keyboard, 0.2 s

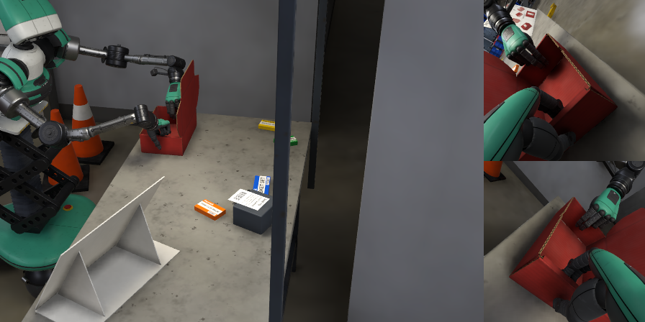R -314 1250 2186, 19 98 7, 16 -10 98, 15, tips 14 29 124, 23 59 124, 7 58 124, -10 43 55, -22 41 51. L -273 1248 2416, 18 98 -6, 21 2 98, 3, tips 17 -35 123, 24 -54 124, 8 -53 124, -11 -44 55, -23 -42 51. Base. Camera 2071, 0 52 85, 100 0 0

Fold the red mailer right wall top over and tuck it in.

R> d1 f4 x14 L> x3
